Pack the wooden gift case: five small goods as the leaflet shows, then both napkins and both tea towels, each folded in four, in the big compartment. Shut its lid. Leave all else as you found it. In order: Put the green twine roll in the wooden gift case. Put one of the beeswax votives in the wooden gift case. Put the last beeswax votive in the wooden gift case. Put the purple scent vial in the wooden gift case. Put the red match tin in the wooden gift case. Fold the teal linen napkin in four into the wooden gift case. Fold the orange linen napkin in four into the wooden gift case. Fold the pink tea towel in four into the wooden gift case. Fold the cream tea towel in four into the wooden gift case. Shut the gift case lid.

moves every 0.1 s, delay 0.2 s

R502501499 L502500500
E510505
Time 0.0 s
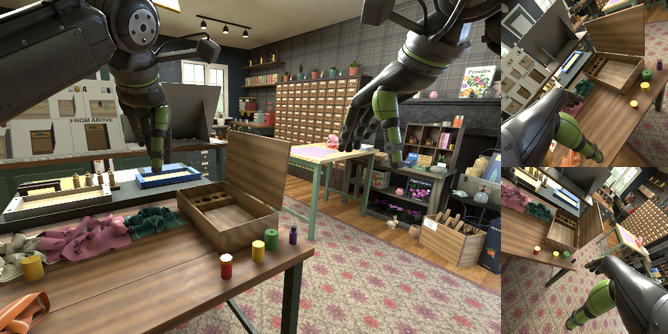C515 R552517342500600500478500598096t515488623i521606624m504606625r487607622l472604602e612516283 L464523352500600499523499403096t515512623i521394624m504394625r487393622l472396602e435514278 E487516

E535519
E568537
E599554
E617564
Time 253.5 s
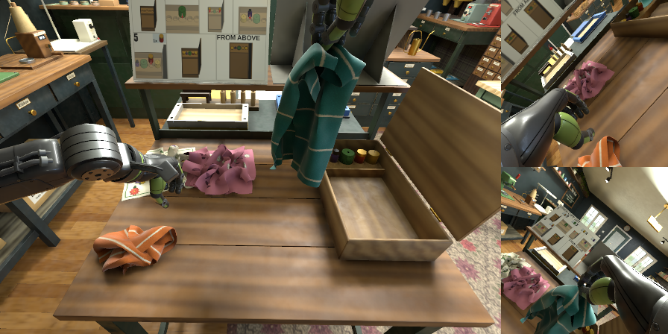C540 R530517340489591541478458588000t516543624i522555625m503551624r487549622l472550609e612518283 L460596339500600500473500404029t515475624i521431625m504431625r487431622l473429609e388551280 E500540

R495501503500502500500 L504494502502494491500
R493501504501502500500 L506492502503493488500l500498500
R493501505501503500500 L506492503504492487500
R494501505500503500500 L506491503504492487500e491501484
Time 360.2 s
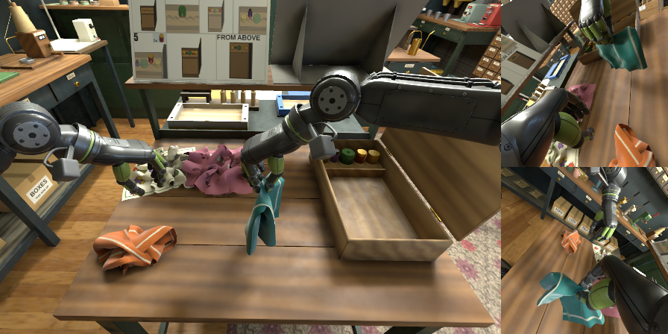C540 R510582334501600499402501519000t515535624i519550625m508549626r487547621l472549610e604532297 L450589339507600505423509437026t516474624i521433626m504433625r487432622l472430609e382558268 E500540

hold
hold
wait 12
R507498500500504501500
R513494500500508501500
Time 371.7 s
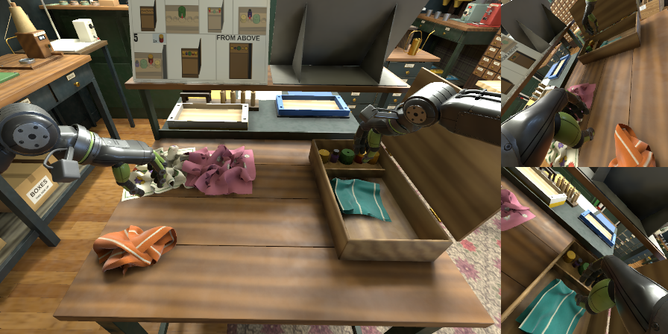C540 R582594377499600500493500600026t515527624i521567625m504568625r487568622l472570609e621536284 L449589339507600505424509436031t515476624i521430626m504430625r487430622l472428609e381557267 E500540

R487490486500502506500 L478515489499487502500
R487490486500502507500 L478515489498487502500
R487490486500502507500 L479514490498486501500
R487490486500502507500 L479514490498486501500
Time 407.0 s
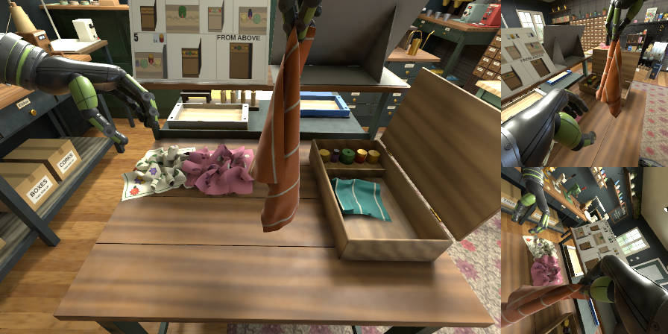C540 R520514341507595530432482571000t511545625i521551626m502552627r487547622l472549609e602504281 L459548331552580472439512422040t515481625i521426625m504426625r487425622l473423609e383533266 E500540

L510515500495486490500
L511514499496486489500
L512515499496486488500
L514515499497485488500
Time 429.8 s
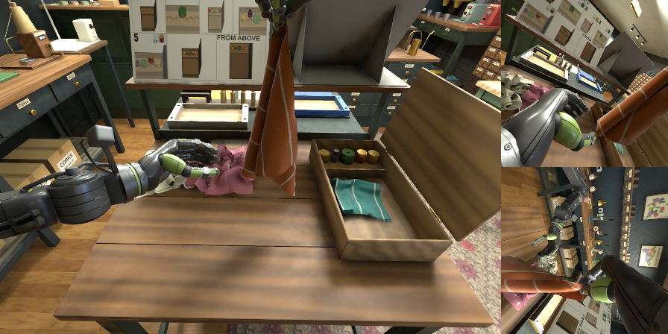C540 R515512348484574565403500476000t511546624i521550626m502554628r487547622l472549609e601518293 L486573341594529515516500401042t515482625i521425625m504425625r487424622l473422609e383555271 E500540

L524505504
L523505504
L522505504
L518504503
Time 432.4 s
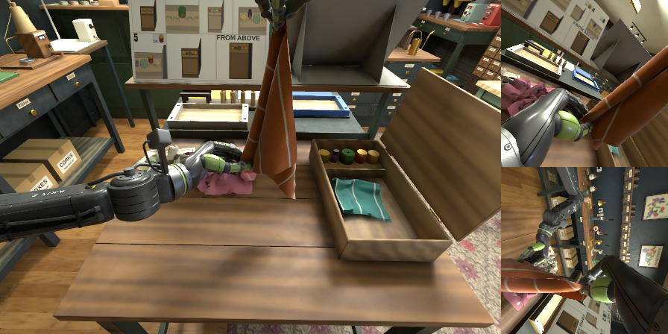C540 R515512348484574565403500476000t511546624i521550626m502554628r487547622l472549609e601518293 L502576345594529516516500401004t515462625i521441625m504445626r487446622l472442610e394561286 E500540

Lt500494500i500505500m500506500l500506500
Lt500493499i500506499m500506499
Lt500497498i500508498
hold
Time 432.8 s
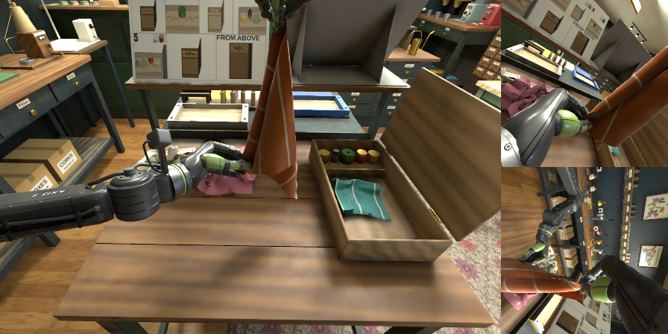C540 R515512348484574565403500476000t511546624i521550626m502554628r487547622l472549609e601518293 L502576345594529516516500401000t515460626i521445626m503449627r487452622l472449610e394561286 E500540

Li499507498
Lt501483495i499506498m501505497
Lt502472489i498511495m501508495
Lt504463483i498516492m501510494
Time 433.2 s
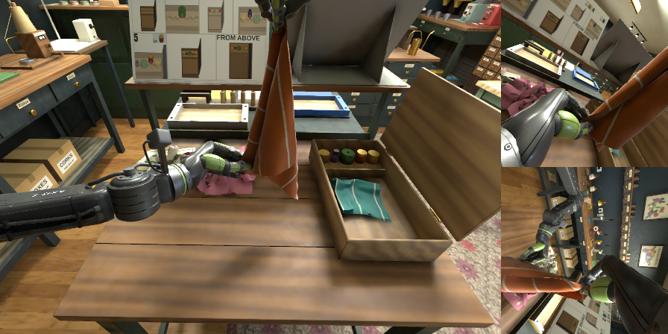C540 R515512348484574565403500476000t511546624i521550626m502554628r487547622l472549609e601518293 L502576345594529516516500401000t515463626i521449626m503451626r487453622l472451610e394561286 E500540

hold
Lm503510495
hold
Lt503466484
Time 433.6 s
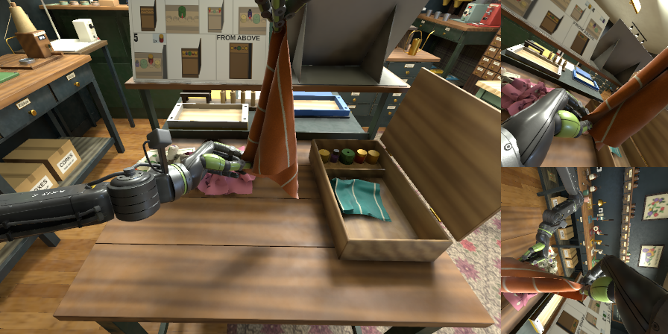C540 R515512348484574565403500476000t511546624i521550626m502554628r487547622l472549609e601518293 L502576345594529516516500401000t515460625i522447626m502451626r487453622l472451610e394561286 E500540

hold
hold
hold
hold
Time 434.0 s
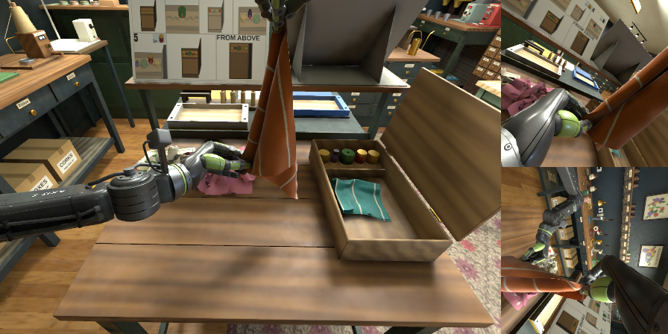C540 R515512348484574565403500476000t511546624i521550626m502554628r487547622l472549609e601518293 L502576345594529515516500401000t516460625i522447626m504451626r487453622l472451610e394561286 E500540

hold
hold
hold
hold
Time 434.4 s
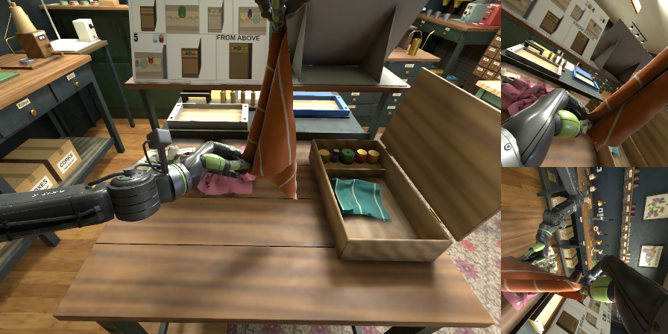C540 R515512348484574565403500476000t511546624i521550626m502554628r487547622l472549609e601518293 L502576345594529515516500401000t516460625i522447626m504451626r487453622l472451610e394561286 E500540

hold
hold
hold
hold
hold
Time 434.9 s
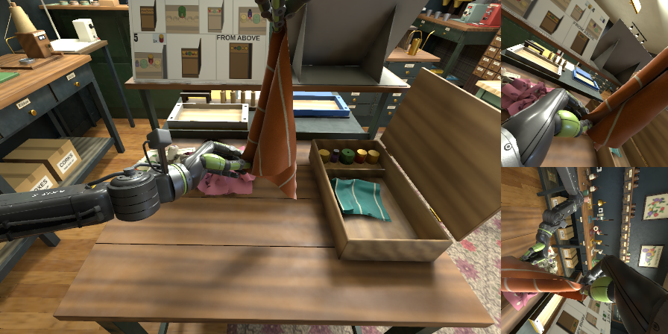C540 R515512348484574565403500476000t511546624i521550626m502554628r487547622l472549609e601518293 L502576345594529515516500401000t516460625i522447626m504451626r487453622l472451610e394561286 E500540

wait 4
R504504496499499502500 L495497498499501503500
R506507492497497503500 L489493496499502506500
R508510488495495505500 L482488494500504510500
R510513486494494507500 L477487493499506513500
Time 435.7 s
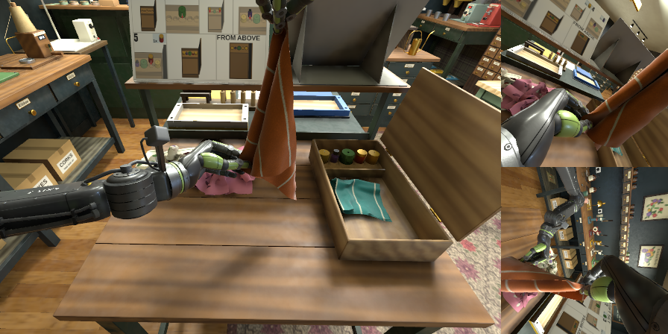C540 R515513347482575564403498475000t511546624i521550626m502553628r487547622l472549609e602519292 L501575345594532514515500401000t516460625i522447626m504451626r487453622l472451610e393559286 E500540

R511514485493494507500 L475485492499506515500
R510515485492493507500 L475484492499506515500
R509516485492493507500 L477485491499506515500
R510517485493493507500e507514500 L478486492499505514500e494468471
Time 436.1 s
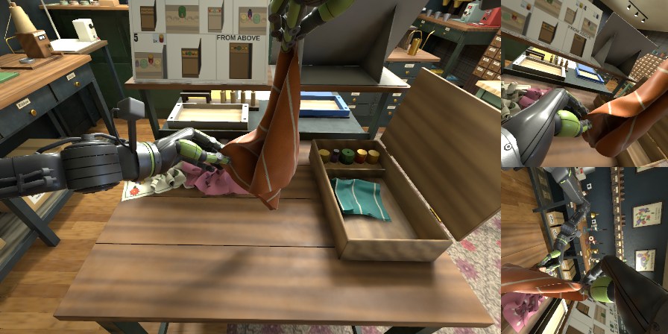C540 R518518341469578555407487467000t511546624i521550626m502553628r487547622l472549609e608526292 L490570342587549507507501400000t516459625i522447626m504451626r487453622l472451610e388542278 E500540

R510518484493494507500 L481487491498505514500e492487476
R508519484493495506500 L484488488498506514500
R507519484493495504500 L488490486497507514500
R506520484492495504500 L491491486497507514500
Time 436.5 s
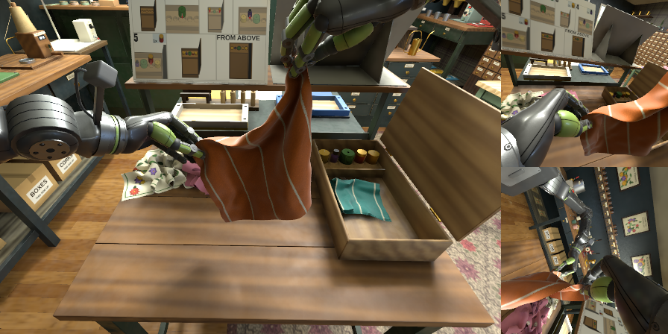C540 R521525334457579543412473460000t511546624i521550626m502553628r487547622l472549609e614534290 L479564338576565499499499400000t516459625i522446626m504451626r487453622l472451610e386527268 E500540

R507521484492495504500 L492491486497506515500
R507522484493495504500 L493491485497506515500
R506523484493495503500 L493491485497506514500
R506523484493495503500e502510499 L493492485497506514500
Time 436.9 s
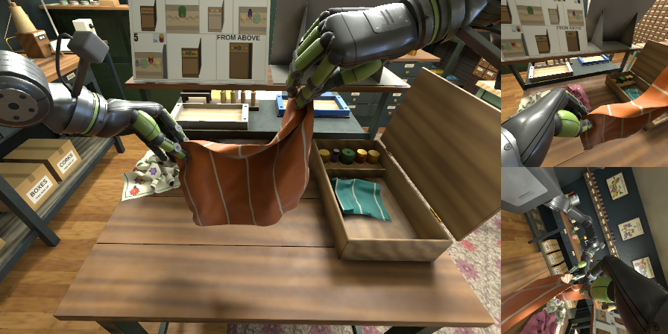C540 R523533327449580531417464458000t511546624i521550626m502553628r487547622l472549609e619542288 L474560332560579489490494401000t516459625i522446626m504451626r487453622l472451610e386524265 E500540

R506523483493495504500 L492492486497506514500e501492494
R506523483492495504500 L493492486497506514500
R506523484492495504500 L493492486497506514500
R506523485493495503500 L493493486497505514500
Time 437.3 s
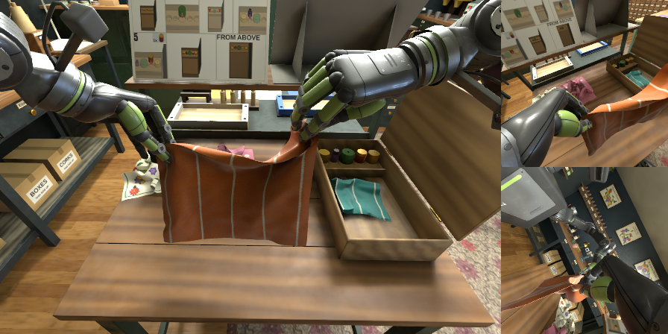C540 R525543320443580519422455456000t511546624i521550626m502553628r487547622l472549609e623550284 L469557326541589481483487402000t516459625i522446626m504451627r487453622l472451610e388520264 E500540

R505518487495496503500 L494494489497504511500
R504513489496497502500 L496496491498504508500
R503507494 L499498495499502504500
hold
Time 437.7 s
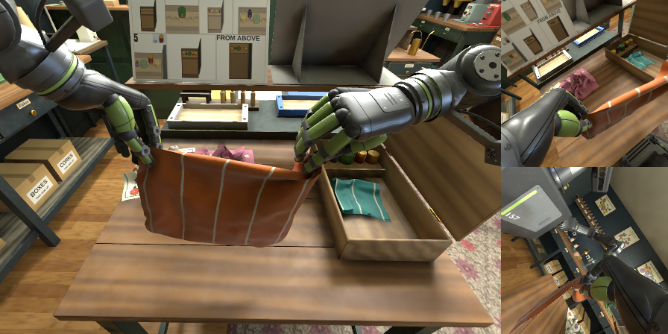C540 R526551314439578508427448456000t511546624i521550626m502553628r487547622l472549609e626556280 L465554321524594475479480404000t516459625i522446626m504451627r487453622l472451610e390514264 E500540

hold
hold
hold
hold
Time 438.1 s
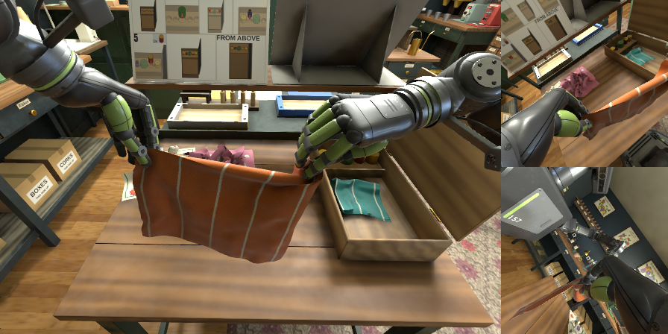C540 R526552313438579507428447456000t511546624i521550626m502553628r487547622l472549609e627557279 L464554320521594474478479405000t516459625i522446626m504451627r487453622l472451610e391514264 E500540

hold
hold
hold
hold
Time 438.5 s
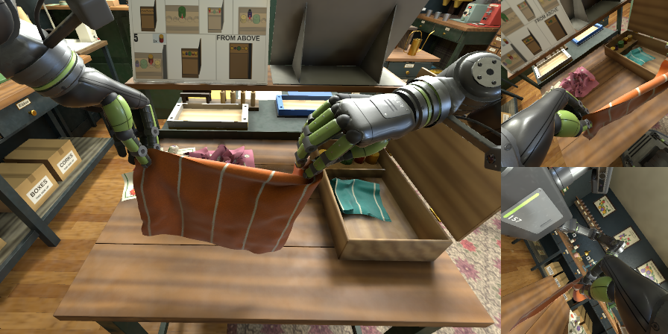C540 R526552313438579507428447456000t511546624i521550626m502553628r487547622l472549609e627557279 L464554320521594474479479405000t516459625i522446626m504451627r487453622l472451610e391514264 E500540

hold
hold
hold
hold
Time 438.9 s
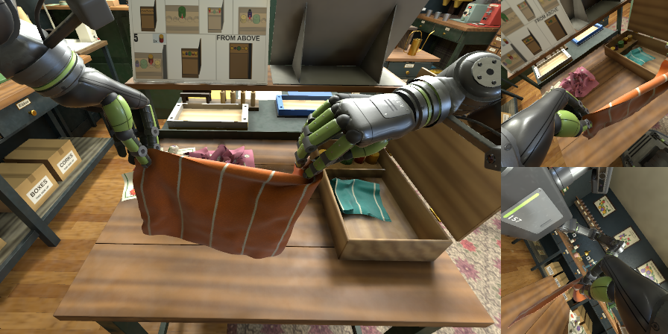C540 R526552313438579507428447456000t511546624i521550626m502553628r487547622l472549609e627557279 L464554320521594474479479405000t516459625i522446626m504451627r487453622l472451610e391514264 E500540

hold
hold
hold
hold
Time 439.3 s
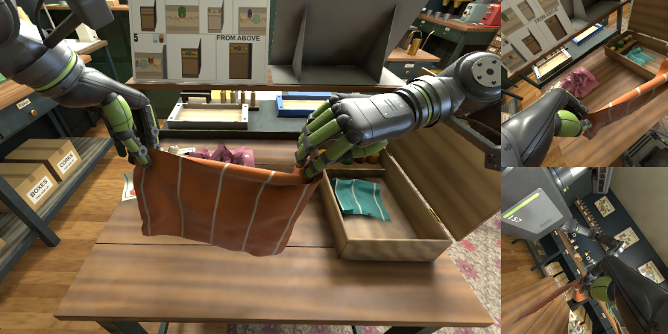C540 R526552313438579507428447456000t511546624i521550626m502553628r487547622l472549609e627557279 L464554320521594474479479405000t516459625i522446626m504451627r487453622l472451610e391514264 E500540

hold
hold
hold
hold
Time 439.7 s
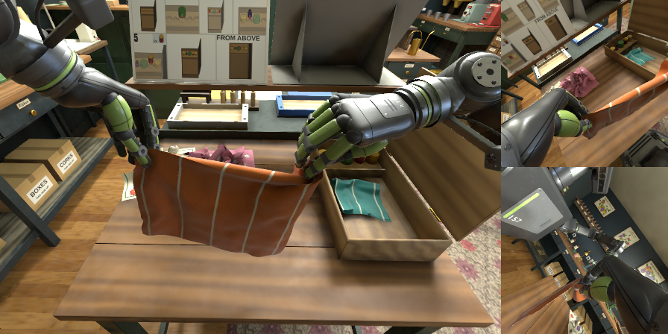C540 R526552313438579507428447456000t511546624i521550626m502553628r487547622l472549609e627557279 L464554320521594474479479405000t516459625i522446626m504451627r487453622l472451610e391514264 E500540

hold
hold
hold
hold
hold
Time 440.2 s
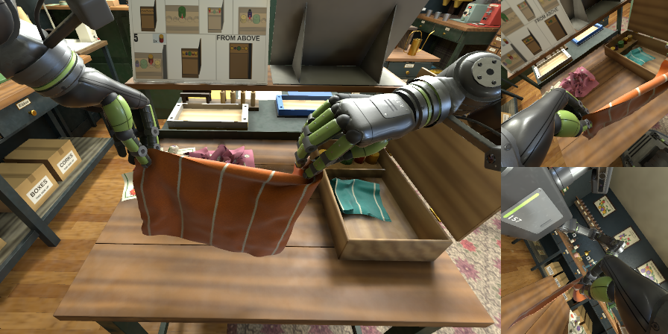C540 R526552313438579507428447456000t511546624i521550626m502553628r487547622l472549609e627557279 L464554320521594474479479405000t516459625i522446626m504451626r487453622l472451610e391514264 E500540

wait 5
R502502499 L501501499
R501505499 L500507499
R500509498499500500500 L500515500
R499514498498501499500 L499524500
R499517498 L499531500501500501500e490515496
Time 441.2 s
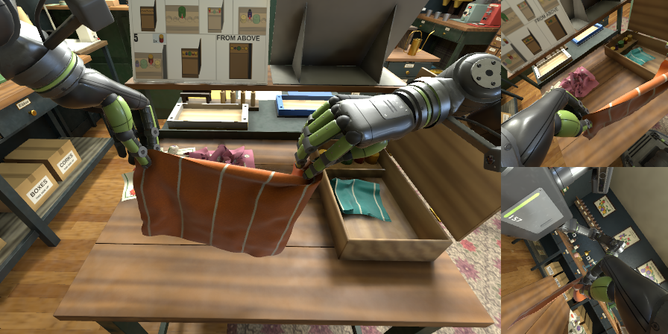C540 R526552313438579507428447456000t511546624i521550626m502553628r487547622l472549609e627558279 L464555320521594474479479405000t516459625i522446626m504451626r487453622l472451610e391514264 E500540

R498519501499501499500 L499533503e491514497
R499520504498502498500 L499532507501500501500
R500522512497503498500 L500530513502500502500
R500524519497503497500e490500514 L501528517503501503500
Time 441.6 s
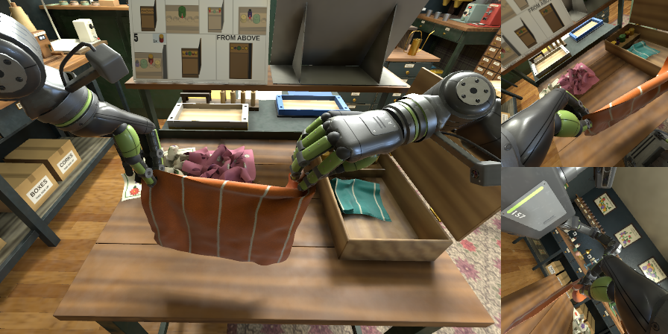C540 R525559313440580506426447458000t511546624i521550626m502553628r487547622l472549609e627560279 L463567321520595475479479405000t516459625i522446626m504451626r487453622l472451610e389517265 E500540

R501525522497503497500e488500516 L502526519503501503500
R501524522497504496500 L502525520503500503500e499514512
R501524522497504496500 L502524521503500503500e500514514
R501523523497503497500 L501525521503501503500
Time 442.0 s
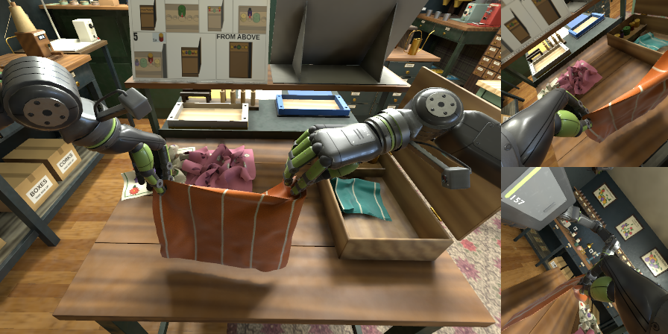C540 R525568320443582505422448464000t511546624i521550626m502553628r487547622l472549609e625561281 L463578328517596477478481404000t516459625i522446626m504451626r487453622l472451610e391520270 E500540

R501524523497503497500 L502526521503501503500
R501524522497504496500 L502525521503500503500
R501524522498504496500 L502525520503500503500
R500523522498504496500 L502525519
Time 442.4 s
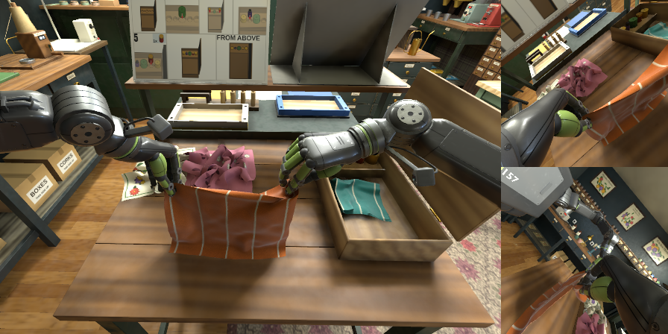C540 R524579330448585503418451470000t511546624i521550626m502553628r487547622l472549609e621564285 L463589338513597481478484404000t516459625i522446626m504451626r487453622l472451610e394524278 E500540

R501524522498505496500 L502525519502500502500e502519512
R501525522498505496500 L502526519
R501524522499505497500 L503526519501500502500
R501524522499505496500 L503526519501500502500
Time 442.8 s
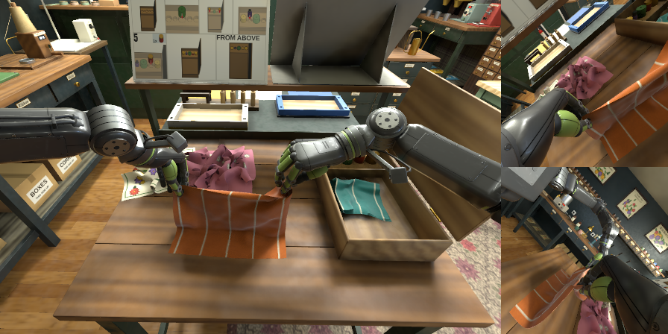C540 R524589340453588503414455477000t511546624i521550626m502553628r487547622l472549609e616567290 L463600347509598483478486403000t516459625i522446626m504451626r487453622l472451610e398529285 E500540

R501524522498505496500 L503525519501500502500
R500524521498504496500 L502525518
R500519517499503497500 L502520514501500501500
R501514511500503498500e487496511 L502514510
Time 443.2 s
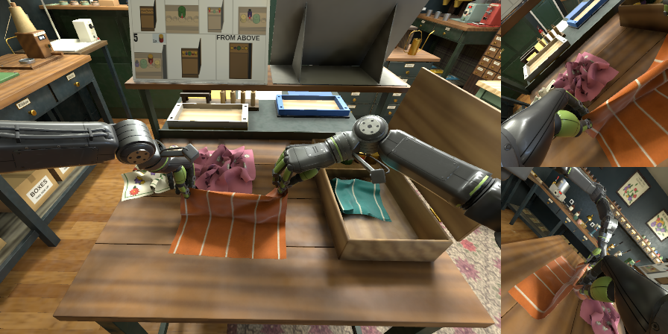C540 R525599350459591503410460484000t511546624i521550626m502553628r487547622l472549609e611569294 L464611356507598484478486403000t516459625i522446626m504451626r487453622l472451610e403535292 E500540

R501507505500502499500e492497506 L502507504501500501500
R501502501e494498504 L501503500
hold
hold
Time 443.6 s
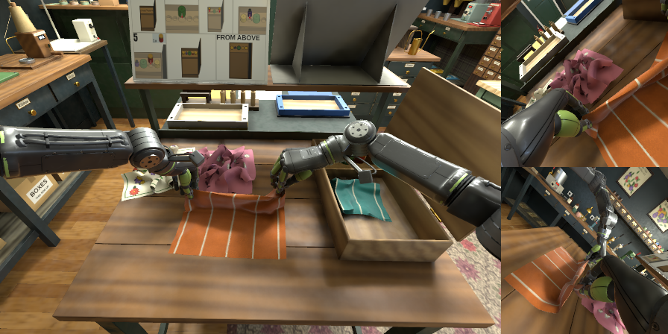C540 R524605355462592504408462488000t511546624i521550626m502553628r487547622l472549609e607570296 L464618360505599484478486403000t516459625i522446626m504451626r487453622l472451610e406538296 E500540

hold
hold
hold
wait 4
L501500499
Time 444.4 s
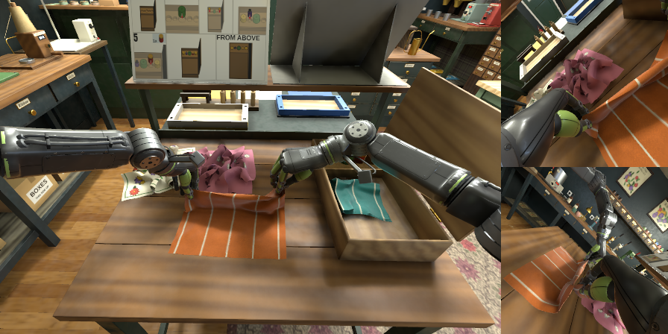C540 R524606355462592504408462488000t511546624i521550626m502553628r487547622l472549609e607570296 L464618360505599485478486403000t516459625i522446626m504451626r487453622l472451610e406538296 E500540

hold
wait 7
R501505503500500499500 L501501499
R501509506499501498500 L502503500
R501514511498501497500 L502506502
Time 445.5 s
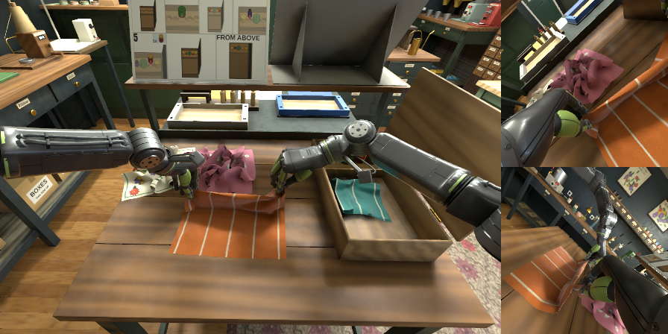C540 R524606356462592504408462488000t511546624i521550626m502553628r487547622l472549609e607570296 L464618361505599485478486403000t516459625i522446626m504451626r487453622l472451610e406538296 E500540

R501517514498501496500 L502507503
R500519515498501496500 L501507504
R500518515498501495500 L501507504
R501519515498501495500 L502507503
